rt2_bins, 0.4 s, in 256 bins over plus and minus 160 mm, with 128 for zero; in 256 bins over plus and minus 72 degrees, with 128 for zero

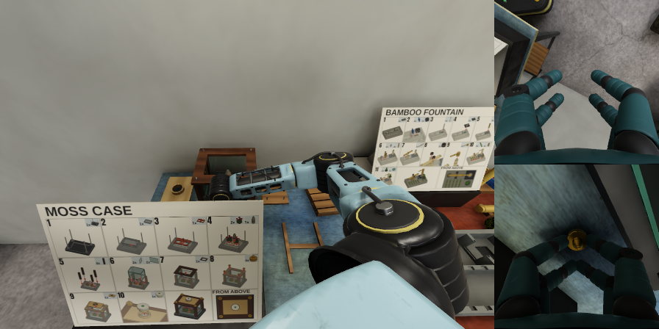R 419 -198 17, 1 0 -100, 29 -96 0, 18, tips 18 -16 130, 19 18 131, -19 5 126, -19 -5 126. L 444 393 252, 1 0 -100, 10 100 0, 36, tips 19 26 131, 19 -26 131, -19 -26 131, -19 26 131. Base. Head -39 44. Camera 118 -50 653, 56 -45 -70, -62 -78 0

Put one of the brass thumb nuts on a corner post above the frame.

0 128 127 196 128 128 128 247 128 128 128 128 128 128 128 128 128 128 128 128 128 128 128 128 128 128 174 128 128 128 128 128 128 128 128 128 128 128 128 128 128 128 128 128
